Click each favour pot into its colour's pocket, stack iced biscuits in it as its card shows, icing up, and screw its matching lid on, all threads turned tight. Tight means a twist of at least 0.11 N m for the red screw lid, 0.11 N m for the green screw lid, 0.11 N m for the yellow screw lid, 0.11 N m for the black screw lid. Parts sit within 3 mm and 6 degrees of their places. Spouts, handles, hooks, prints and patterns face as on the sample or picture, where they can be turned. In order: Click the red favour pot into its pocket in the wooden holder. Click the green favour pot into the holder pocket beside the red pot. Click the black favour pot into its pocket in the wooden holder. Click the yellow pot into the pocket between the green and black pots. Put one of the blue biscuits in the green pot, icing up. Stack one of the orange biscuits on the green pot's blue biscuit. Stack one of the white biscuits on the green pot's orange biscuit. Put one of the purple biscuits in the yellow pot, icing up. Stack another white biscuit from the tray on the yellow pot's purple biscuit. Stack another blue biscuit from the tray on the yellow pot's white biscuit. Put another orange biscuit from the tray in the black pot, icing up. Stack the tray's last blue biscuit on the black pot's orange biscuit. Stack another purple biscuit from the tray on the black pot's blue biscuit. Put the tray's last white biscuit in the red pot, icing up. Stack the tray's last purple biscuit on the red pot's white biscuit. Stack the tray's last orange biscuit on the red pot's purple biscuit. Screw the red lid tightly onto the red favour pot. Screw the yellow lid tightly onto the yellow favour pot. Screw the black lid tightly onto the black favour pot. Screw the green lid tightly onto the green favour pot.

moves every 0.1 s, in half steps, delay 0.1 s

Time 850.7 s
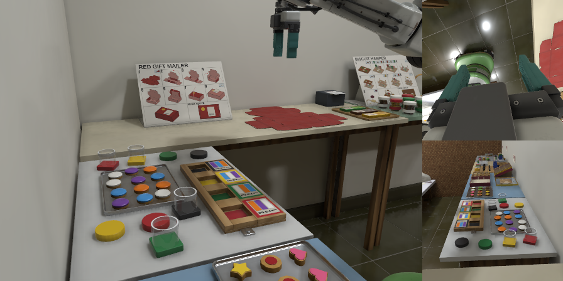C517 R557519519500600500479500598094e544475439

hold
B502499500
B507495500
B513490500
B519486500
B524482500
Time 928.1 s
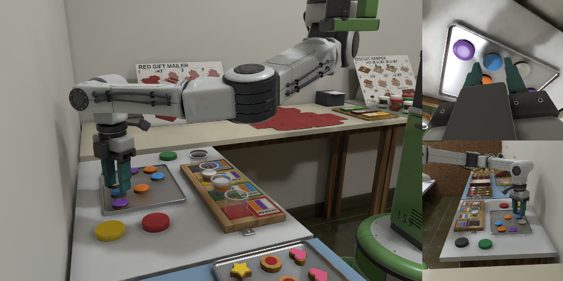C517 R442592435500600500417500556044e518529403

R500514500
R500504500
hold
hold
R502500499500500500491
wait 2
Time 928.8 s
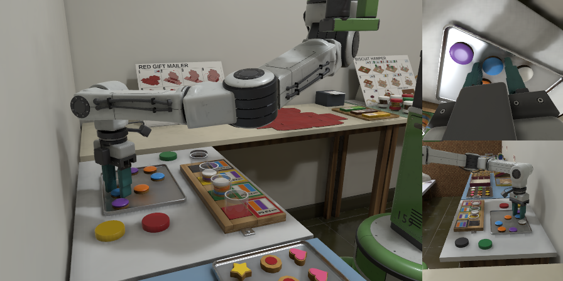C517 R442595435500600500417500556044e518531403

hold
hold
hold
R501490502
R504476502
R516466505500498500500
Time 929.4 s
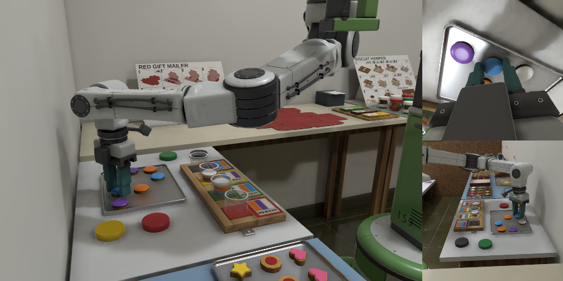C517 R442594435500600500417500556037e518531403

R539468511500494500500e523486477
R563470517500490500500e540490467
R584472521500486500500e548494463
R594472524502484499500e555500463
R600472524500482497500e554500466
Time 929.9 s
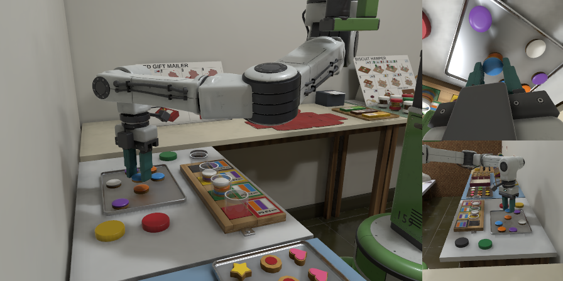C517 R457586439499600500413499549037e526528396

R600472524500482497500e552500470
R598474526502482499500e553504474
R595474525502484499500e550502477
R592474525500484500500
R581482521499486498500
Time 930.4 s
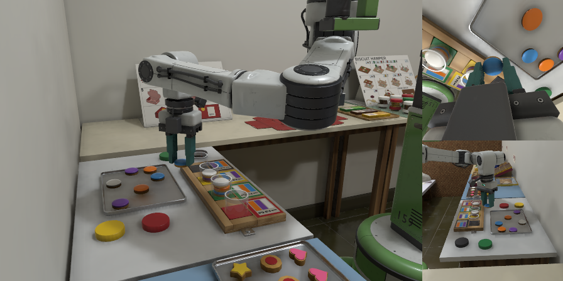C517 R483579446499600500406499535037e541528389

R565492516500488497500
R548506513502492499500
R533516510502494499500
R519524505500494500500
R510524503500496500500
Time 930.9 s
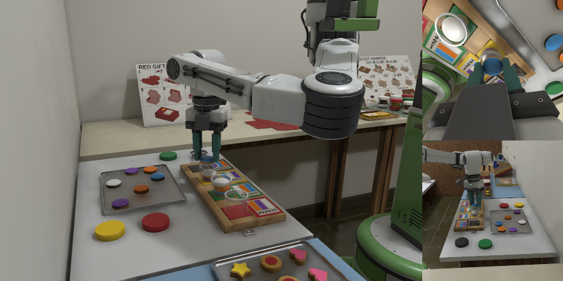C517 R497579449500600500404500526037e549531386

R504518502e504504499
R502508499500498500500
hold
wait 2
R500498503
hold
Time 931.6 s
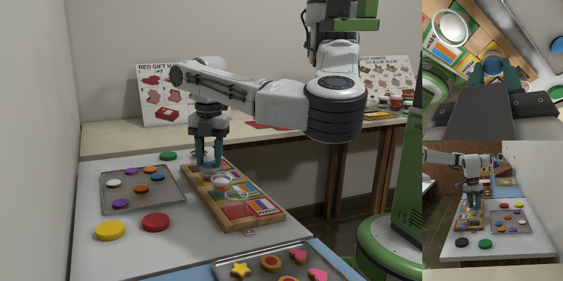C517 R498583449500600500403500524037e550533386

R498500501
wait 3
R501498502500500500507
hold
R500500500
hold
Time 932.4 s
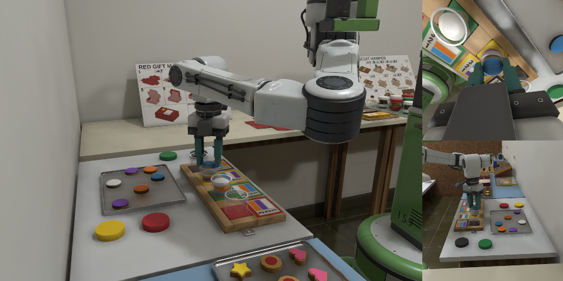C517 R497582450500600500403500524037e550533386

hold
hold
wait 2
R498484501
R495472504
R483474511499498498500
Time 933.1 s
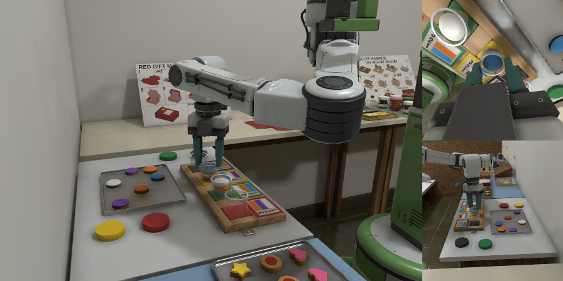C517 R497581450500600500403500524044e549532386

R465484520500494497500
R442496532500488500500
R423502541501484502500
R414508546500482500500e416498545
R411508548500480500500e418494548
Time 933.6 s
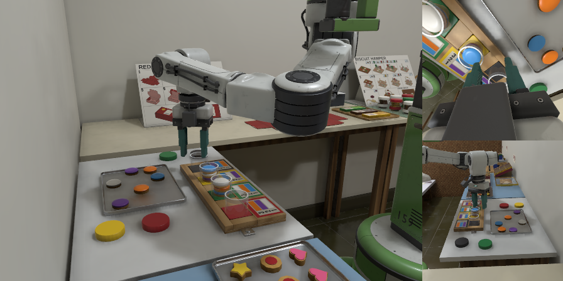C517 R485578456500600500401500517044e536531392

R411508548500480503500
R414508546500480503500
R425510540500482500500
R439512532500486500500
R456518524500490503500
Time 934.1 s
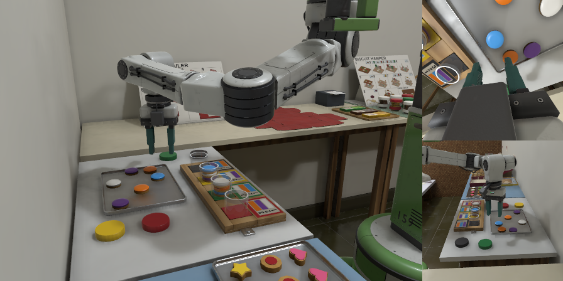C517 R463581468501600500400501499044e516531406

R466526518500490503500
R479530511501492502500e489510516
R489528506500494500500
R497518502
hold
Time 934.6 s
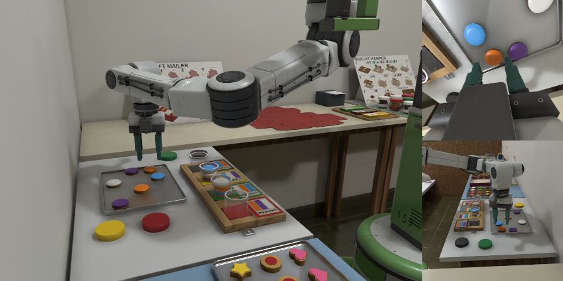C517 R455587472500600500400500490044e510533412

hold
hold
R500514497
R500528497
R500532497
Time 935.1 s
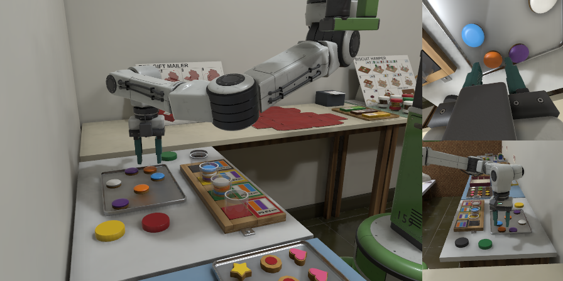C517 R454590472500600500400500490044e510534412

R500526500
R500516500
hold
hold
R500498500500500500491
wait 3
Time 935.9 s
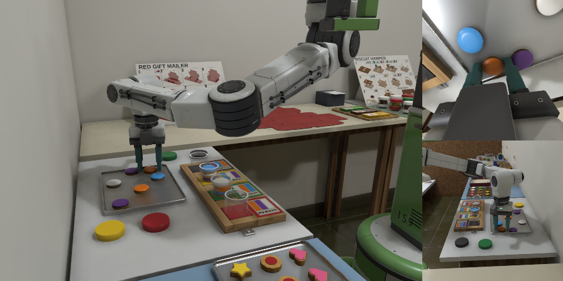C517 R454595472500600500400500490044e511537413

hold
hold
R501498502
R503484500
R507470500
